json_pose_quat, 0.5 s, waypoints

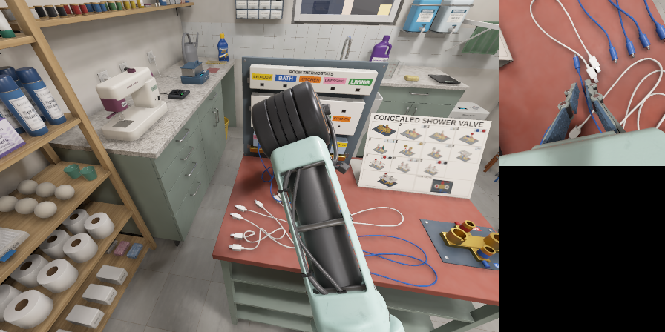R 547 -46 43, -6 -37 -93, -98 17 0, 17. Base. Camera 4 149 636, 76 13 -64, 17 -99 0
{"arm": {"position": [0.547, -0.046, 0.043], "rotation": [0.148, 0.631, -0.751, 0.125], "gripper": 0.017}, "base": [0.000, 0.000, 0.000]}

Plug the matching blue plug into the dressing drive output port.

{"arm": {"position": [0.547, -0.046, 0.024], "rotation": [0.147, 0.631, -0.752, 0.124]}}
